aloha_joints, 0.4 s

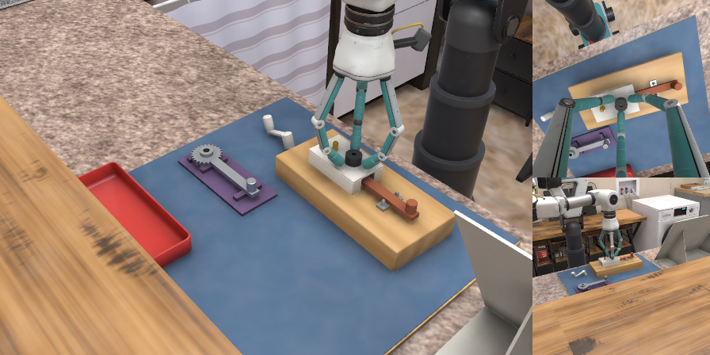R joints 79 16 -93 121 78 -91 65, 396 88 89, 0 0 -100, 76 65 0, 30, tips 0 -22 199, 18 11 199, -19 11 199. Torso joints 483. Camera 927 555 636, -47 -60 -64, -78 63 -1
[1.378, 0.283, -1.618, 2.119, 1.354, -1.586, 1.126, 0.17, 0.000, -0.022, 0.199, 0.018, 0.011, 0.199, -0.019, 0.011, 0.199, 0.483]

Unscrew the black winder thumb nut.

[1.295, 0.281, -1.540, 2.116, 1.316, -1.670, 2.176, 0.17, 0.000, -0.022, 0.199, 0.018, 0.011, 0.199, -0.018, 0.010, 0.199, 0.483]
